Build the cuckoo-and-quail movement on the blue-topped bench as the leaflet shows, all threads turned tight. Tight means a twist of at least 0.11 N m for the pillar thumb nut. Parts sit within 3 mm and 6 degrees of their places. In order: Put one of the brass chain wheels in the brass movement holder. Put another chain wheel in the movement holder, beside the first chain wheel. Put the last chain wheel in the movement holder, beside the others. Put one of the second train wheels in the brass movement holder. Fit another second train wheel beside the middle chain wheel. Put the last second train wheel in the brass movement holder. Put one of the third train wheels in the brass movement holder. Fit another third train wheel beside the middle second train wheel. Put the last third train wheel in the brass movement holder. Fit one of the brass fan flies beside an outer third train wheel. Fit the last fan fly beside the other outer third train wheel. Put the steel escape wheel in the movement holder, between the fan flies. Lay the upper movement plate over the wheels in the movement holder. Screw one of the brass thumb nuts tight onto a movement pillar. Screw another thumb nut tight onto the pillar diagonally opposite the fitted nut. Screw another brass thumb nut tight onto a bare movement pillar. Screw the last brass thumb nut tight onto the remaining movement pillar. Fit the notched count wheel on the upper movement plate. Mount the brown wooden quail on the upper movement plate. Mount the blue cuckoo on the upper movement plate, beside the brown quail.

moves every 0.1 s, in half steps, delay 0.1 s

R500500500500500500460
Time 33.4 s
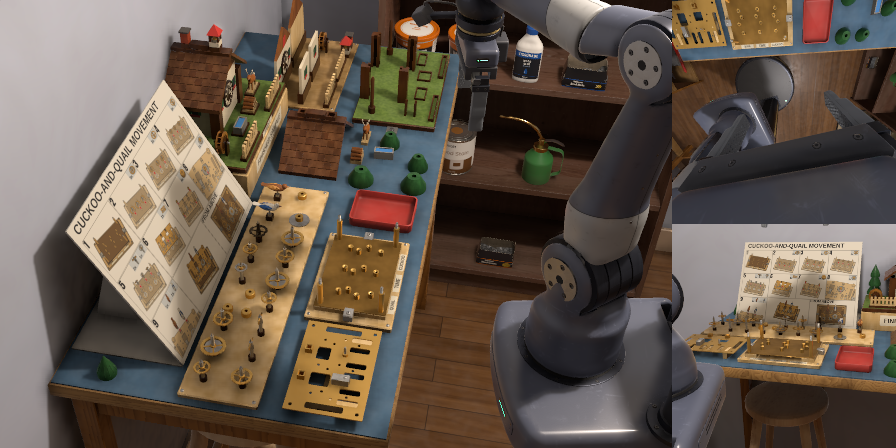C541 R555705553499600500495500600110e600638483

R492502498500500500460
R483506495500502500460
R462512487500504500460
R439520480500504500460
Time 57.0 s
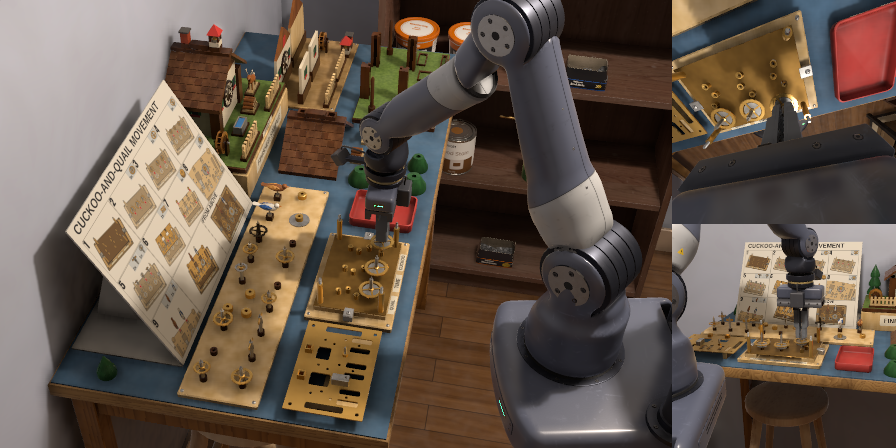C541 R523774554500600500519500598005e562649520

R500514500
R502514501
R502512501
hold
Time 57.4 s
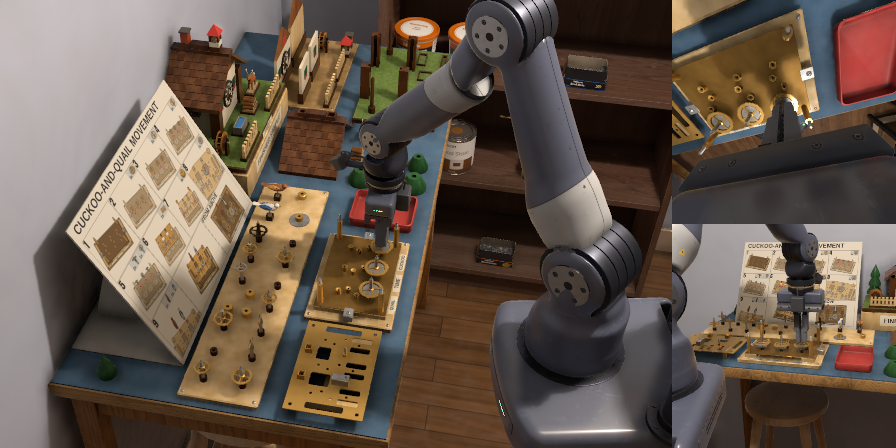C541 R523777554500600500519500598005e561650521

R502502499
hold
hold
R502500501498500499512
hold
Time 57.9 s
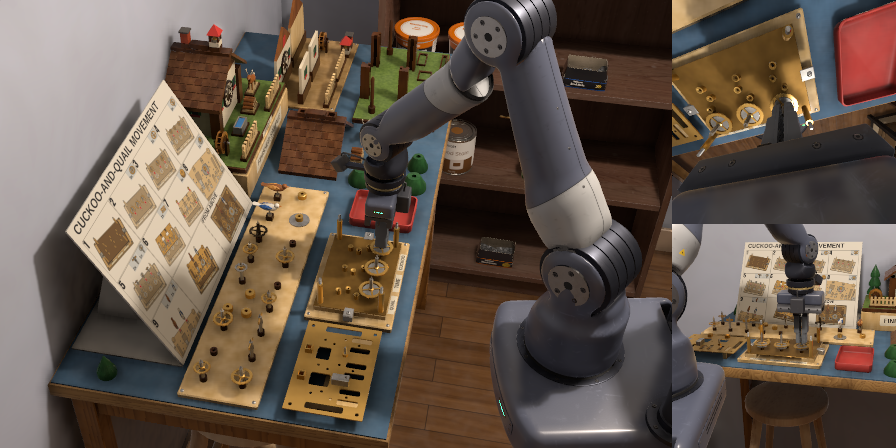C541 R523777554500600500519500598005e560651522

hold
R501500498
R501494498
R500482500
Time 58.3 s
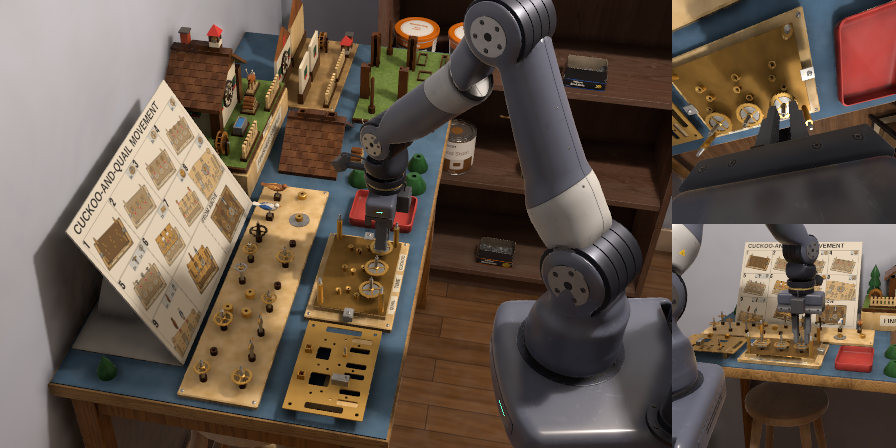C541 R524778554500600500519500598017e560651522

R499466498
R493452494
R485456481
R470472460
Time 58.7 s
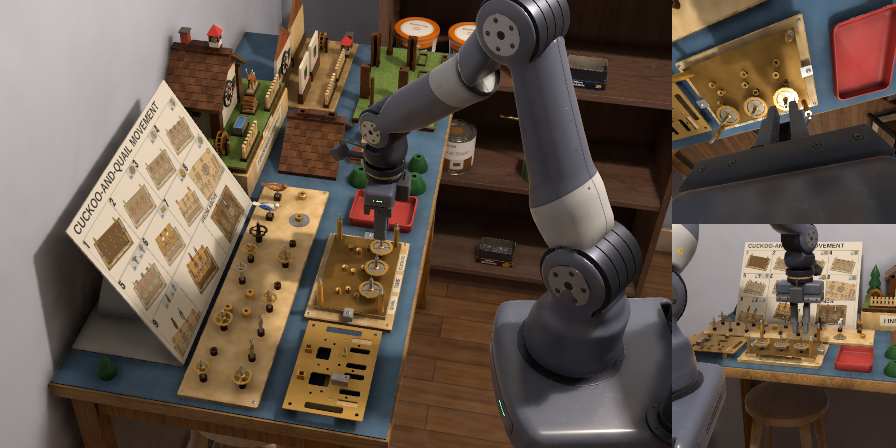C541 R522770553500600500519500598017e564648518

R455490441
R445498427
R441502419
R439502419
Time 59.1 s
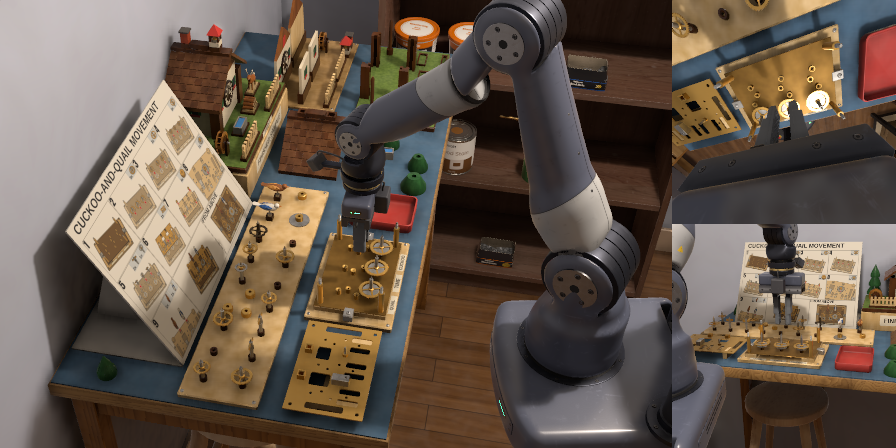C541 R512768539500600500519500598017e562647512

R439502419
R437502416500500500500
R437500416
R439500419
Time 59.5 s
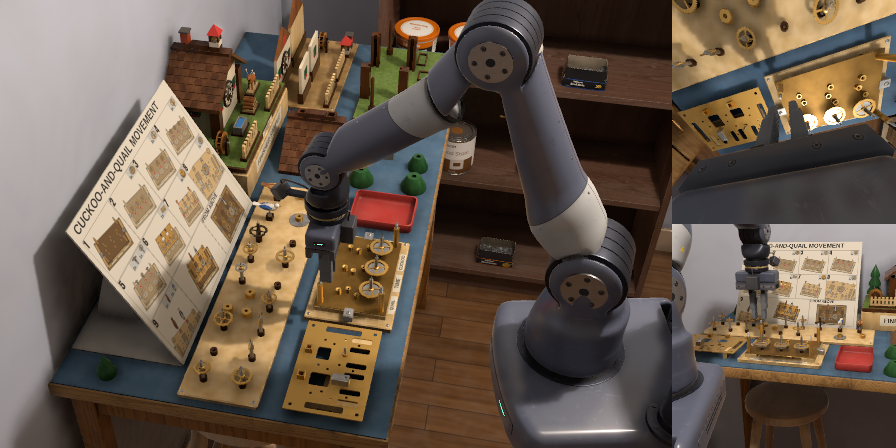C541 R499768521501600500519500598017e555649505

R439502419
R437502418
R438502421
R437502416
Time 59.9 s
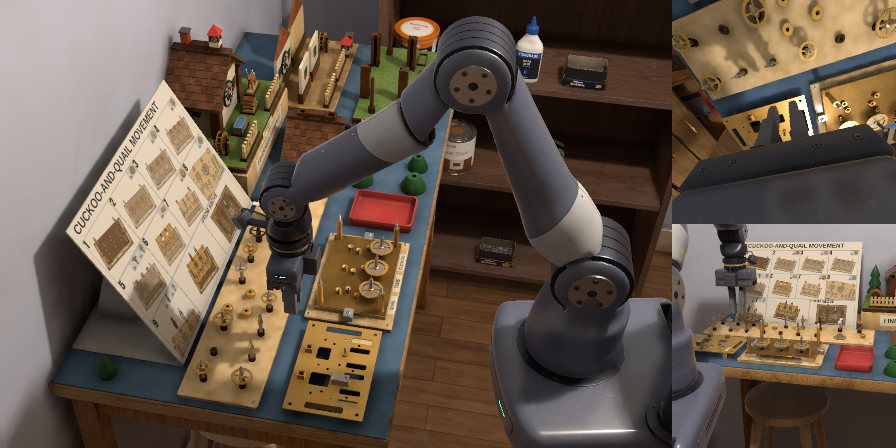C541 R485768504501600500519500598017e547652498

R439500419
R440500421
R449506432499500502500
R463514449
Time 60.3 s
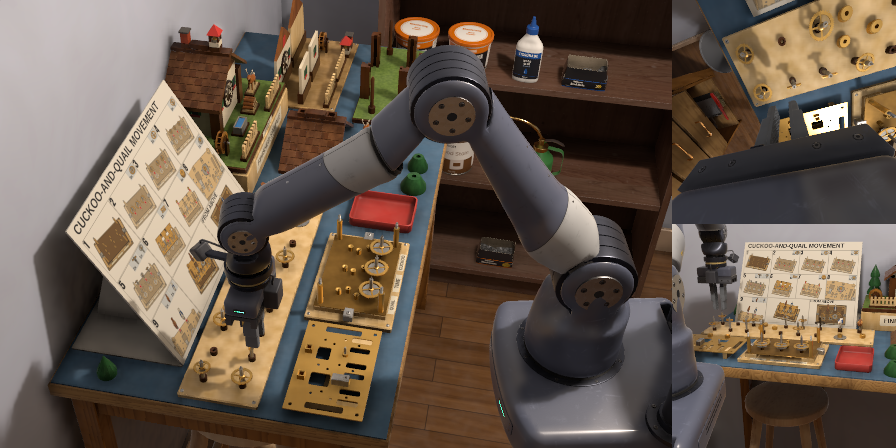C541 R472769486501600500519500598017e538658490

R480526471
R493540489
R499544498
R502534501
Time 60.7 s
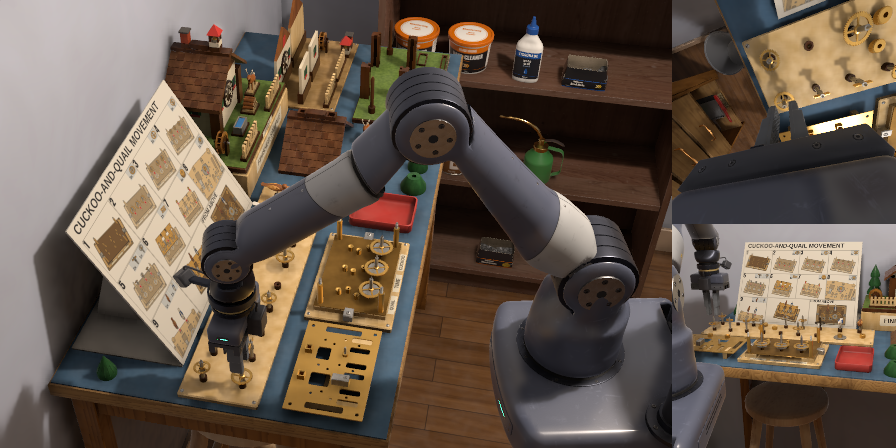C541 R467776480500600500519500598017e532663486

R502522501
R502510501
R502502501
hold
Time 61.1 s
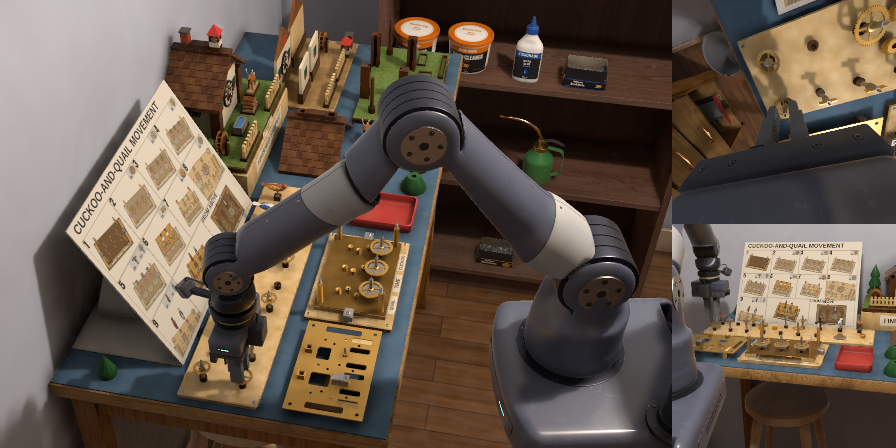C541 R467780480500600500519500598017e530666486

hold
R501498502500500500483
hold
hold
hold
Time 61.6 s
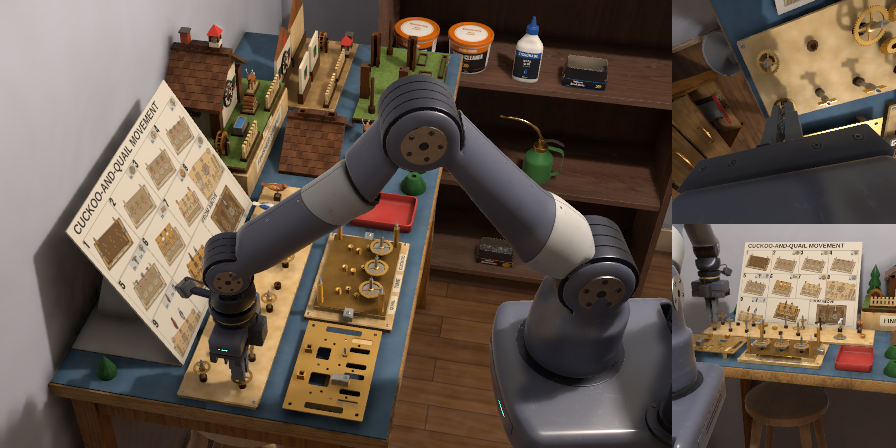C541 R467780480500600500519500598006e530666486

R502492501
R502482501
R502462501
R502438501
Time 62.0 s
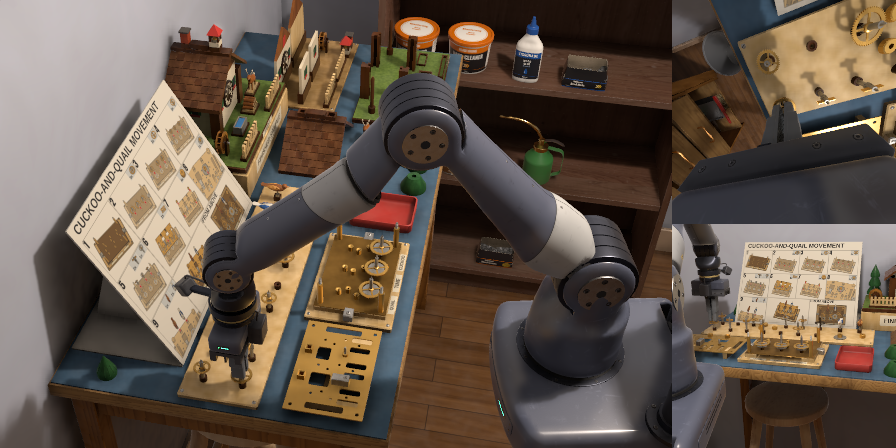C541 R467779481500600500519500598005e531665486

R505428504
R510432509
R524448524
R541470544
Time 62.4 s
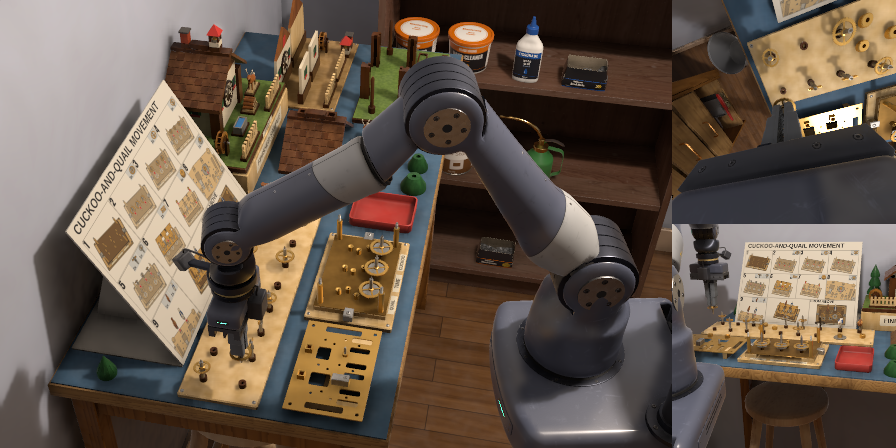C541 R468765481500600500519500598005e537659487

R555488559
R565496568
R570498571
R572498574
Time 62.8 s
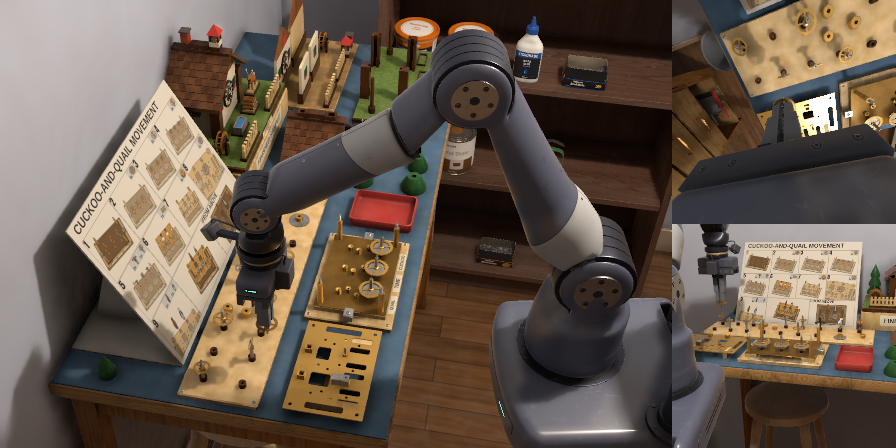C541 R479761493500600500519500598005e546652492

R574498574
R574500574
R572498574
R574498574
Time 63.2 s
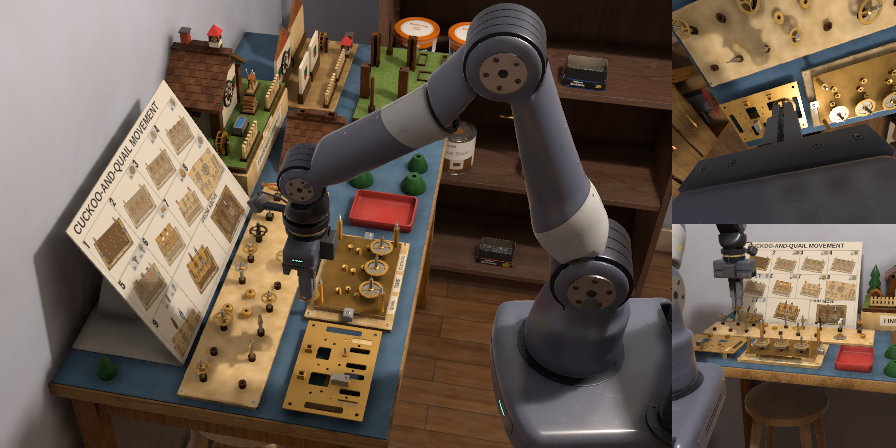C541 R495761509500600500519501598005e557647498

R565500568
R557506559
R540518541
R523534521
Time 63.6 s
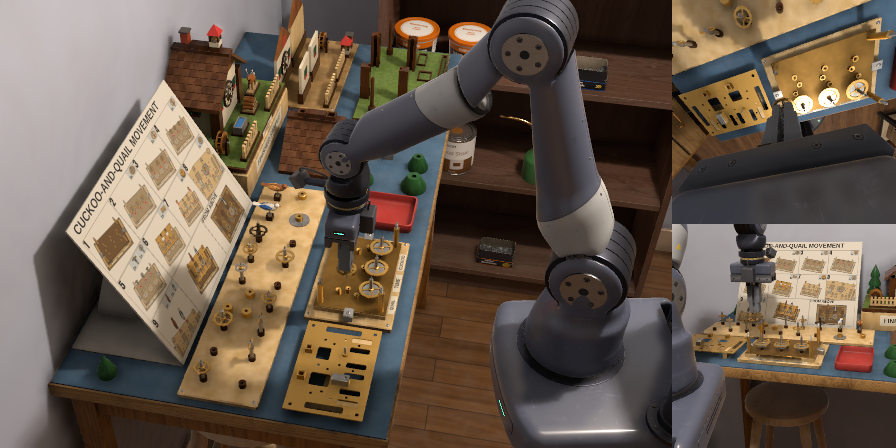C541 R508762522499600500519500598005e565644502

R512540510
R503534503
R502522501
R500512500
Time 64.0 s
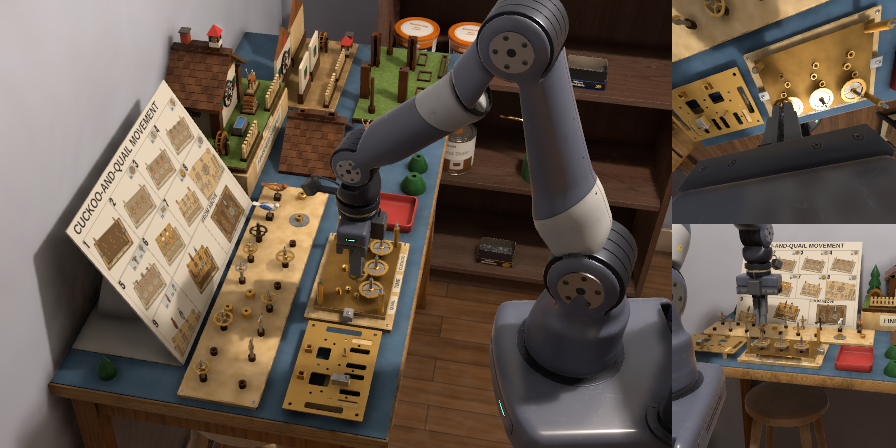C541 R512769527500600500519500598005e561646506

R500504500
hold
hold
R502508501
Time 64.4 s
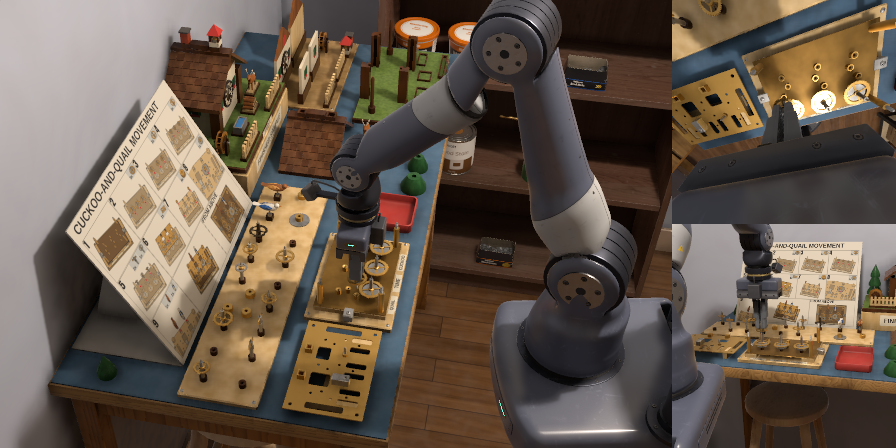C541 R512771527500600500519500598005e560646506

R502516501
R500520500
R500518500
R502516501
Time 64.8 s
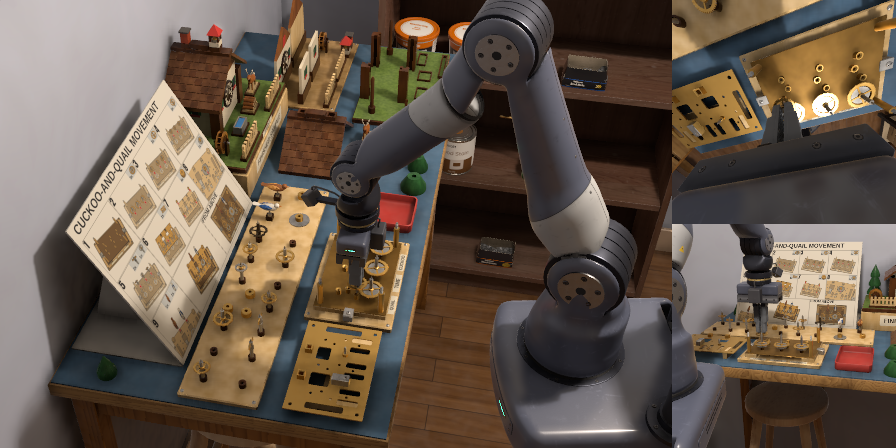C541 R512774527500600500520500598005e558648507

R502512501
R500508500
R500504500
hold
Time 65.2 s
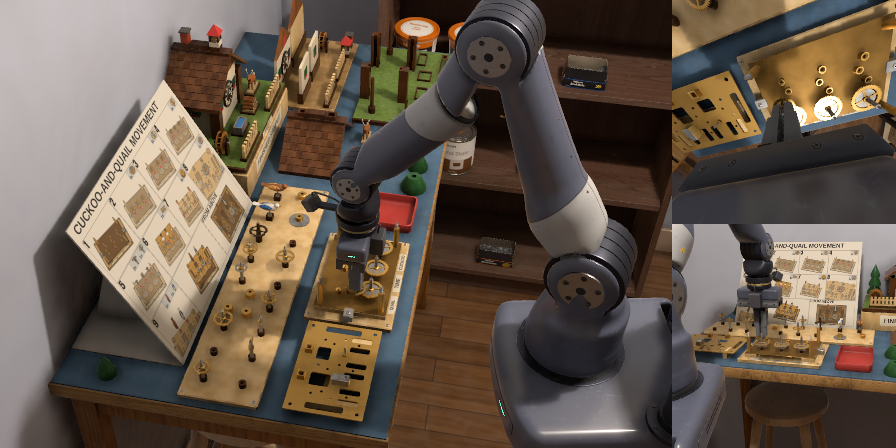C541 R512777527500600500520500598005e555649508

hold
R502502501500500500513
hold
hold
hold
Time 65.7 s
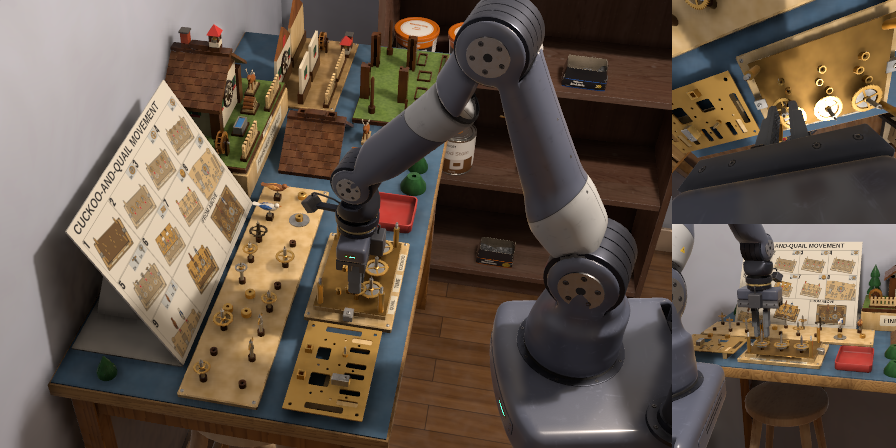C541 R512777527500600500520500598018e555649508

R500492500
R500480500
R498468499
R492456498
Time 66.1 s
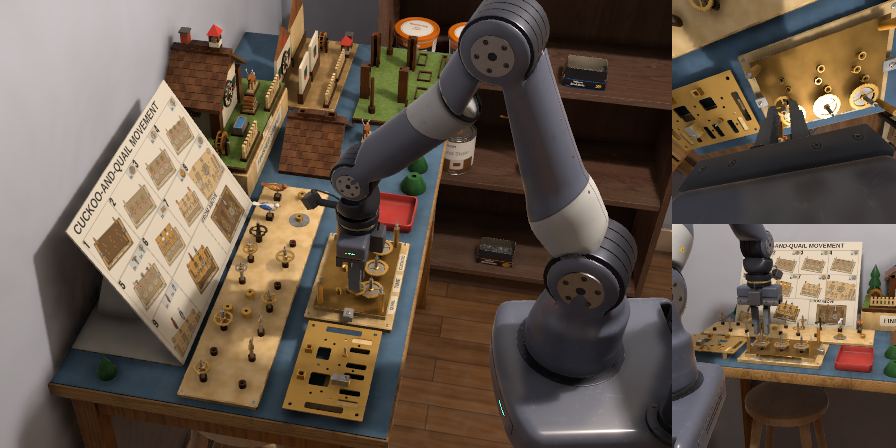C541 R512775527500600500520500598018e556648508

R475458492
R453476488
R430492481
R415500476
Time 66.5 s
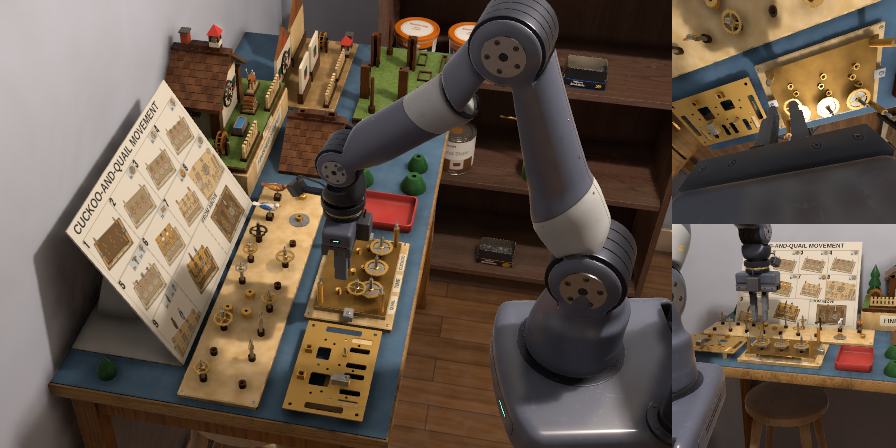C541 R506768525500600500519500598018e559647505

R404502471
R404504473
R402504472
R404502473
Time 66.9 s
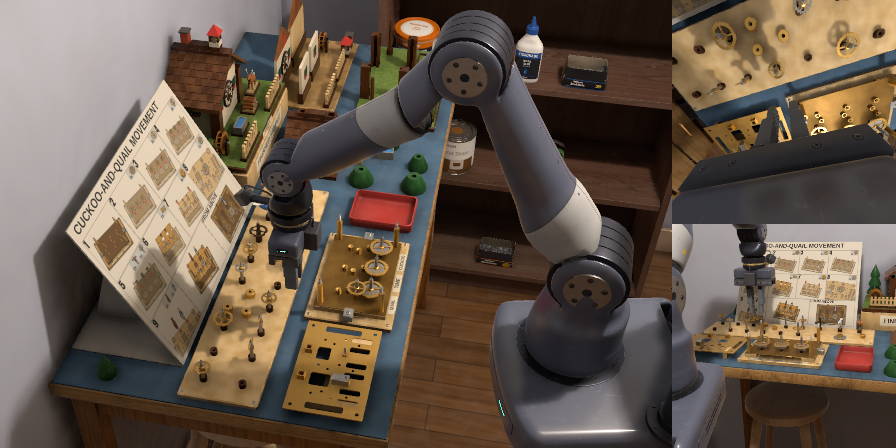C541 R484768519501600500519500598018e546653504

R406502474
R408502474
R423508477
R446516484
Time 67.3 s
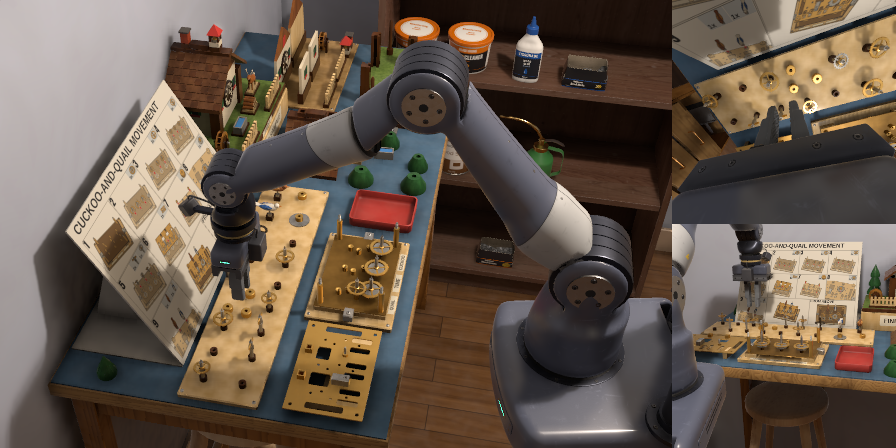C541 R463769513501600500519500598018e533663502

R467528490
R487540496
R498540499
R502532501
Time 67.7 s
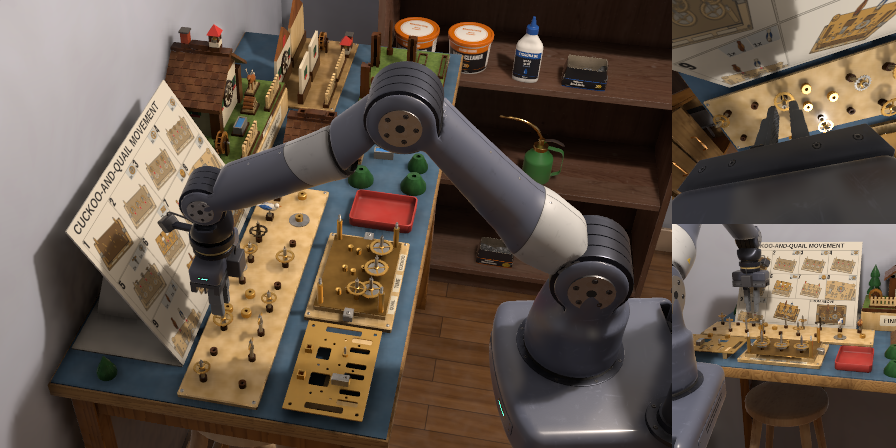C541 R457776511501600500519500598018e526670501

R504522501
R504510501
R502502501
hold
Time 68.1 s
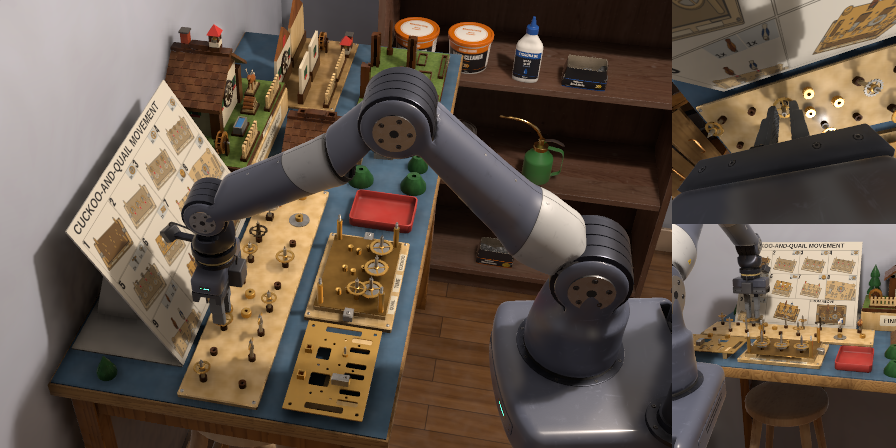C541 R457780511500600500519500598018e524673501

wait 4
R504498501
hold
hold
hold
R502498501500500500482
hold
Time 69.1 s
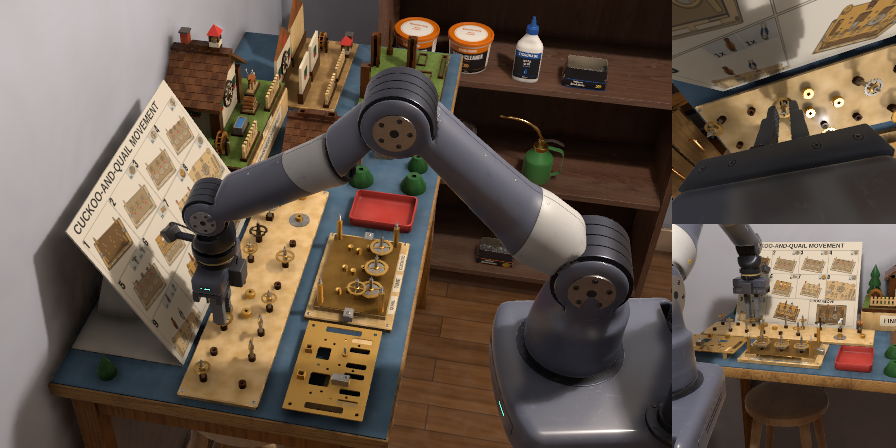C541 R457780511500600500519500598018e524672501

hold
hold
hold
hold
